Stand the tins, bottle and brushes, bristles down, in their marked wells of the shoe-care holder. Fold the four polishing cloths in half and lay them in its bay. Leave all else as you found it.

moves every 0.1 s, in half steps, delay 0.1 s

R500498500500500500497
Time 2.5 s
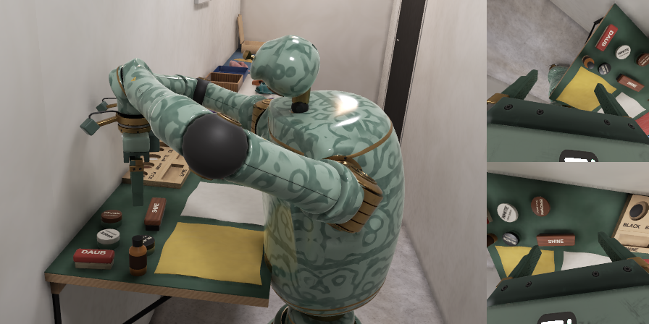C521 R436628567501600500477500597110e477591623 L457605469500600499477501597110e498558410

R498504496500502503500
R494514488498506506493 L503498500
R489528478498510510500 L503498500
R483538469500514514492
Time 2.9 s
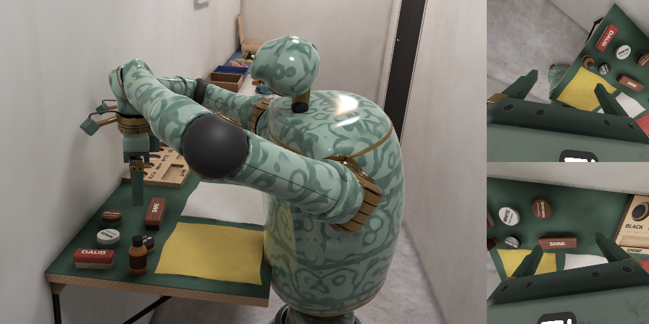C521 R435631565497600500481500598102e476592623 L457605469500600499477501597110e498558410

R479546461499516519500
R474552457498518520493
R473554455497520522500
R473556455498520523493
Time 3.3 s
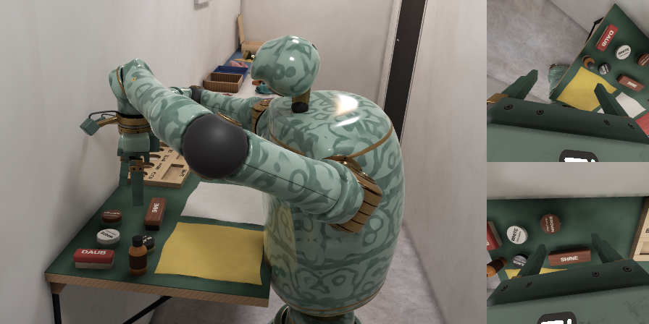C521 R429642556483599501495498600087e472598618 L457605469500600499477501597110e498558410

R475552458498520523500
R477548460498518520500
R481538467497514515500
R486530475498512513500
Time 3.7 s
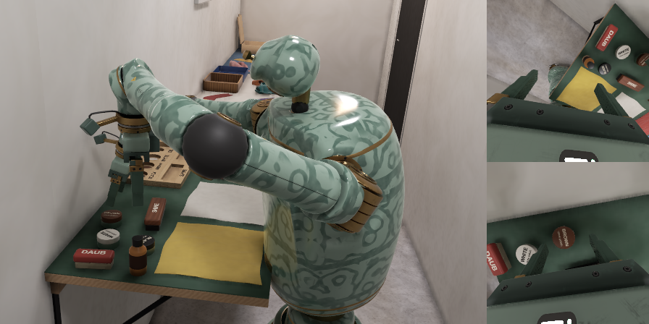C521 R424652548470595503507499600080e468604613 L457605469500600499477501597110e498558410

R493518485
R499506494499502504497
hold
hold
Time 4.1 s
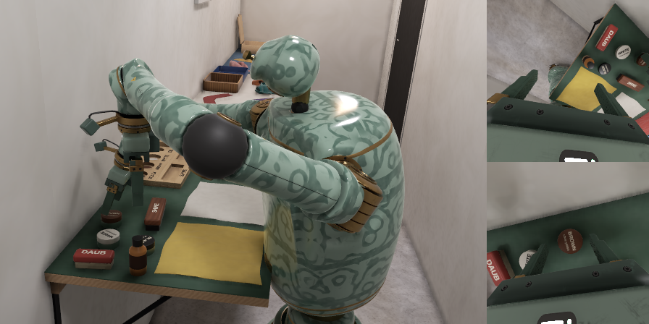C521 R423655546466594504511500599077e467606611 L457605469500600499477501597110e498558410

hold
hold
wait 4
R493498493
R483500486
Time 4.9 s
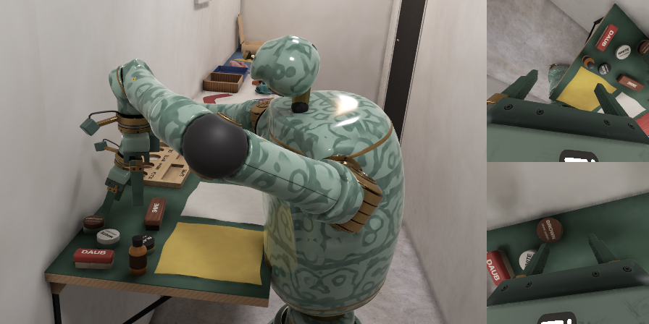C521 R423655546466594504511500599077e466606611 L457605469500600499477501597110e498558410

R473502476
R466504469
R467512467
R474522474
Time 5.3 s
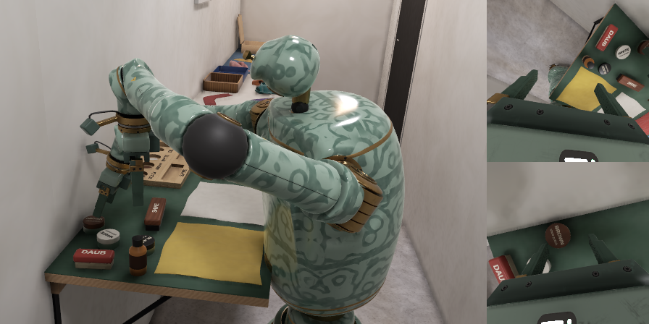C521 R417656540466594504511500599077e462608604 L457605469500600499477501597110e498558410

R486528488
R495528497
R501522498
R503516500
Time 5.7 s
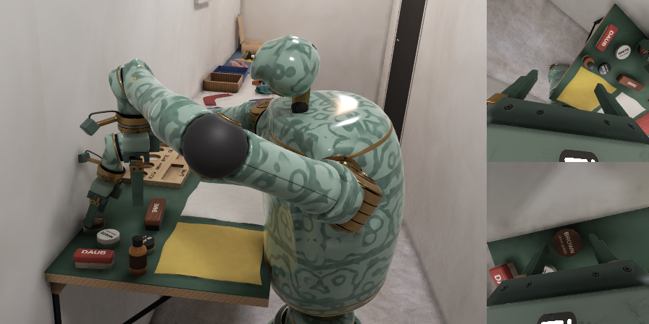C521 R414661538466594504511500599077e462611602 L457605469500600499477501597110e498558410

hold
R500502500
hold
hold
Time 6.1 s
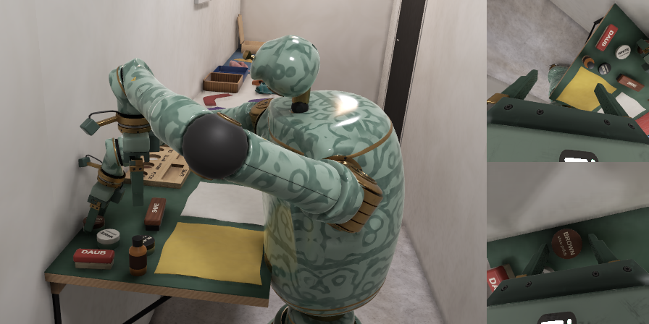C521 R414663538466594504511500599077e462612601 L457605469500600499477501597110e498558410

R502498501500500500496
hold
R502498501500500500496
hold
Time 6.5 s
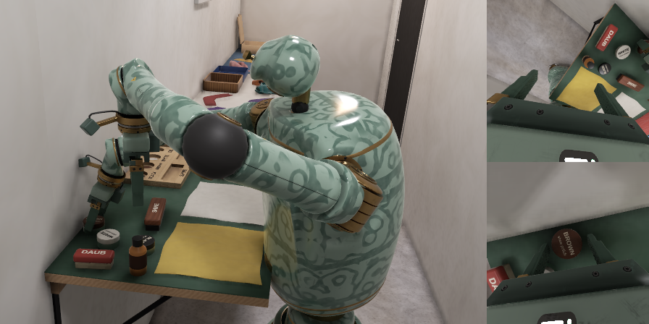C521 R414663538466594504511500599068e462612602 L457605469500600499477501597110e498558410

R500498500500500500496
hold
R500498500500500500496
hold
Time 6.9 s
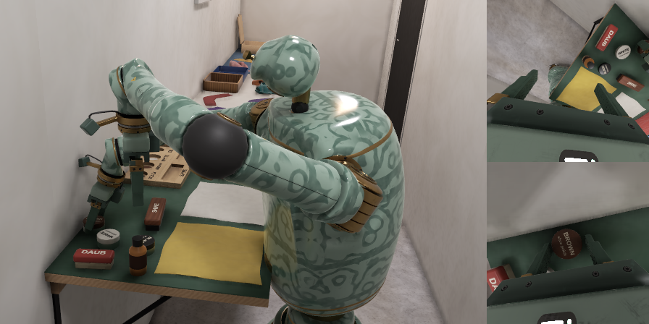C521 R414663538466594504511500599060e462612602 L457605469500600499477501597110e498558410

R503500500500500500496
hold
R502500501500500500496
hold
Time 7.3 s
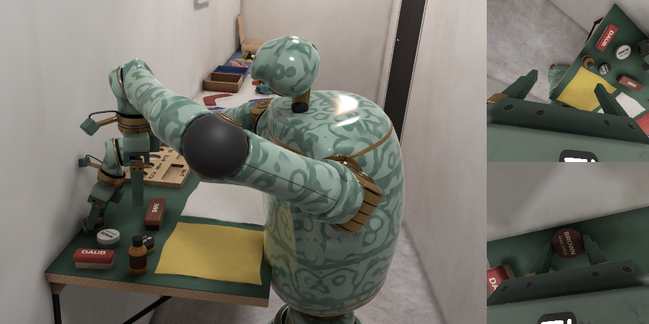C521 R414663538466594504511500599054e462612602 L457605469500600499477501597110e498558410

R500498500500500500496
hold
R500498500500500500496
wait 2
R503486500
R504474501
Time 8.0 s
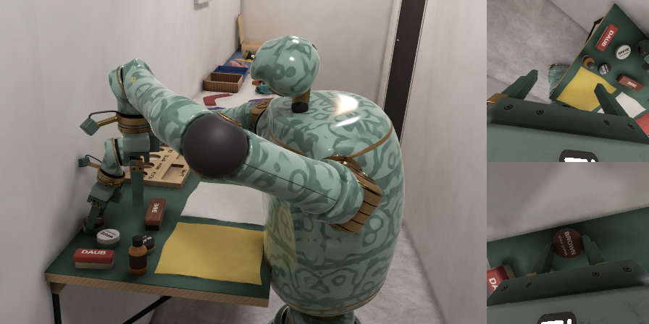C521 R414663538466594504511500599054e462611602 L457605469500600499477501597110e498558410

R504458501
R505448503
R509440516
R511442537502500501500
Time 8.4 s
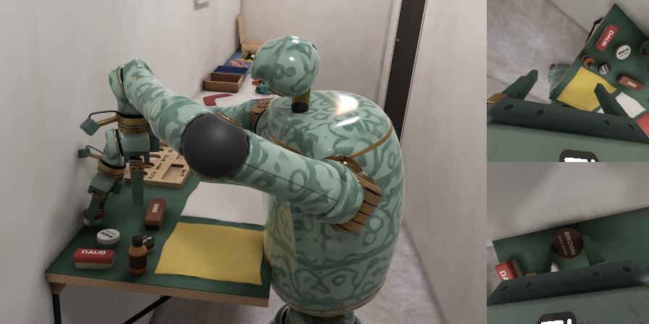C521 R415654538466594504511500599054e462606603 L457605469500600499477501597110e498558410

R513460565
R514480588
R513492600
R514496602
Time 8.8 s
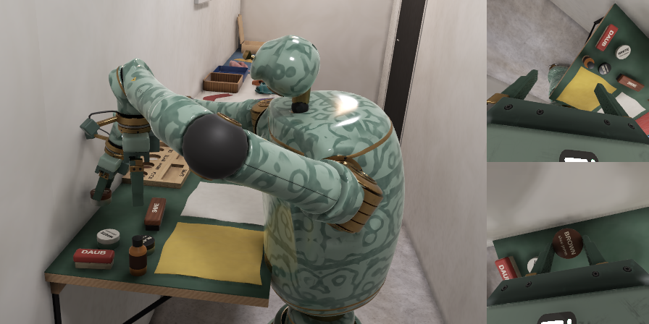C521 R417647553466594504510500599054e471602617 L457605469500600499477501597110e498558410

R514500602
R512500601500502500500
R513498600
R515498601
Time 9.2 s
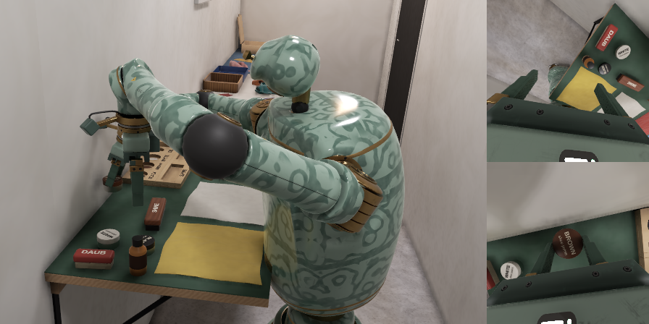C521 R420647575466594504511500599054e486599630 L457605469500600499477501597110e498558409

R513498600
R513498600
R513498600
R513498600
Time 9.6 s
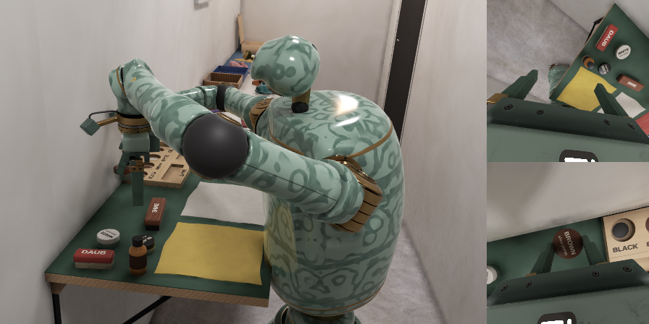C521 R423647596466594504511500599054e501594638 L457605469500600499477501597110e498558410

R514498602
R514498602
R513498600
R513502597
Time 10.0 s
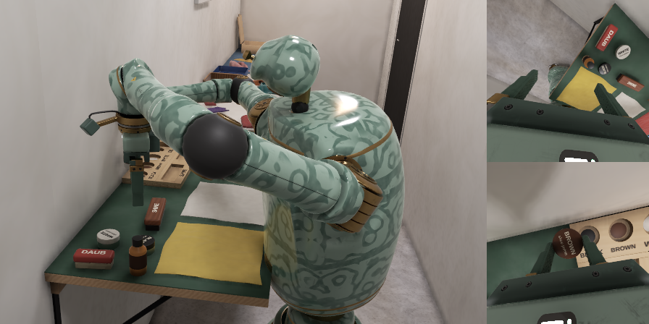C521 R426646618466594504511500599054e513589642 L457605469500600499477501597110e498558410

R513508590
R510514580
R509518567e518502503
R507522556
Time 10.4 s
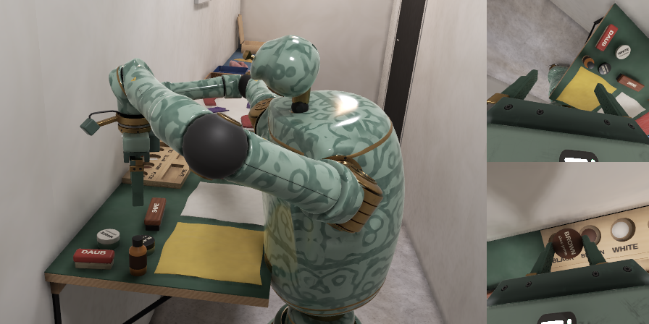C521 R428649636466594504511500599054e518588642 L457605469500600499477501597110e498558410

R504516539
R505512528
R504506515
R502502504502500501500
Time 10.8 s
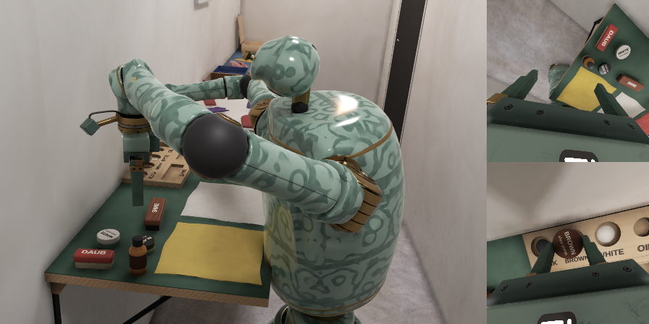C521 R429652644466594504511500599054e519588642 L457605469500600499477501597110e498558410

R500498500
hold
hold
hold
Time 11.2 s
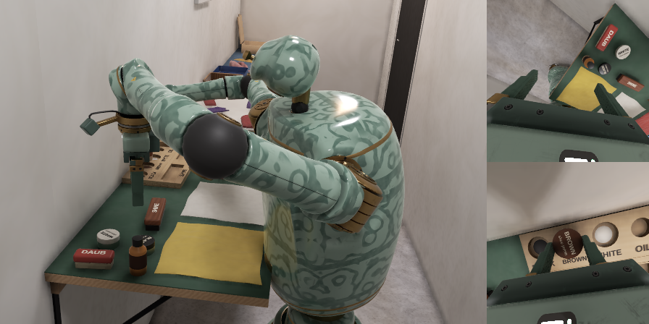C521 R429652644466594504511499599054e519588642 L457605469500600499477501597110e498558410

hold
R500498497
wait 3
R503502500
R503506500
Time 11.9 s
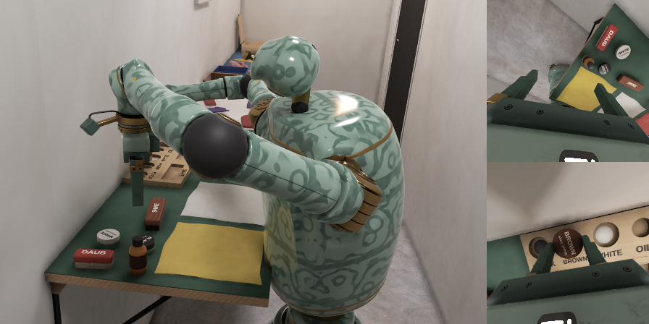C521 R429653644466594504511500599054e518588642 L457605469500600499477501597110e498558410

R502508501498498499500
R502508501
R503510502
R503510502
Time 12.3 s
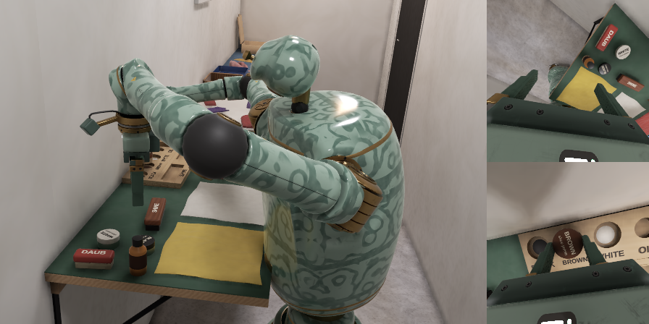C521 R429655644466594503510500599054e518588642 L457605469500600499477501597110e498558410

R503510502
R502510501
R500510500
R500510500
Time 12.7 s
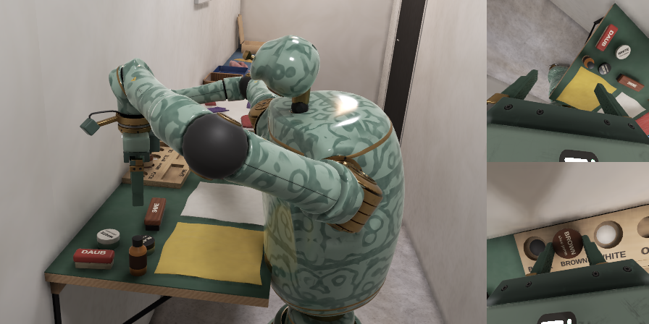C521 R429657645466594503510500599054e518588642 L457605469500600499477501597110e498558410

R502510501
R502510501
R500512500
R498514499
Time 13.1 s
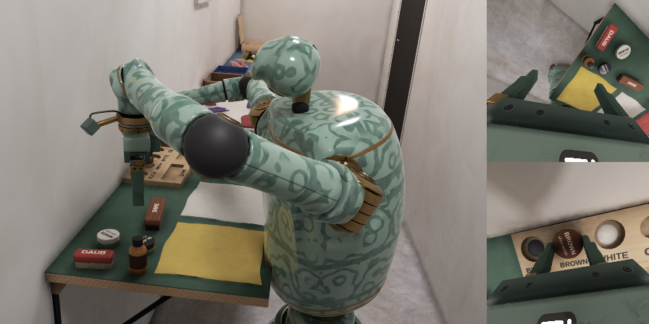C521 R430659645466594503510500599054e518589642 L458605469500600499477501597110e498558410

R497496500
hold
hold
hold
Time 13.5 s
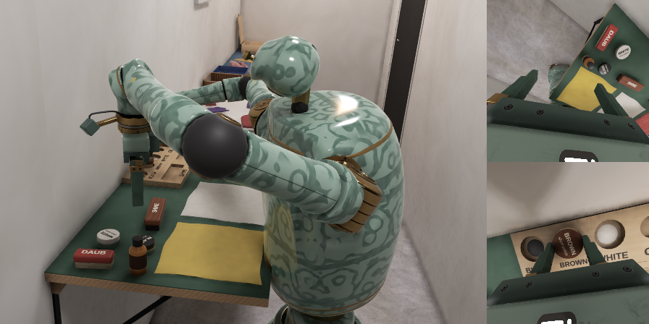C521 R429659645467594503510500599054e517589642 L457605469500600499477501597110e498558410

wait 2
R498500499500500500500
R498500499500500497500
R498500499499500494500
R500500500499500492500
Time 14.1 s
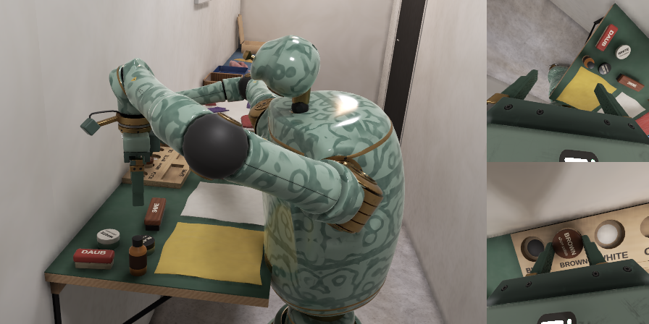C521 R429659645468595503510500599054e516589642 L457605469500600499477501597110e498558410

R500498500500500490500
R502498501499500487500
R502502501500500490500
R500506500
